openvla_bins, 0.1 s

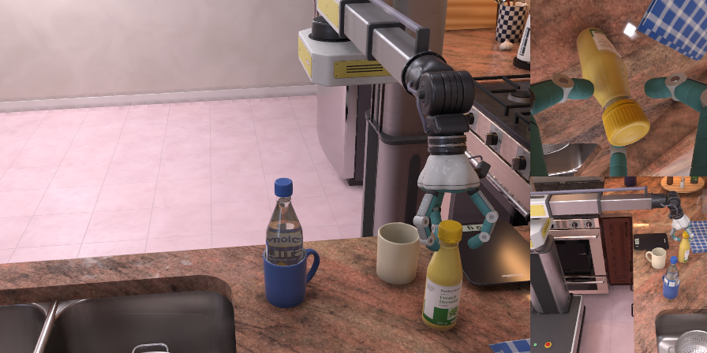R 302 111 961, 5 99 9, 7 9 -99, 55, tips 0 -35 137, 31 18 137, -31 18 137. Camera 694, -3 -90 -44

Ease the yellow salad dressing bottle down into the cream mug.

128 128 127 128 128 128 81 128 128 128 128 128 128 128 128 128
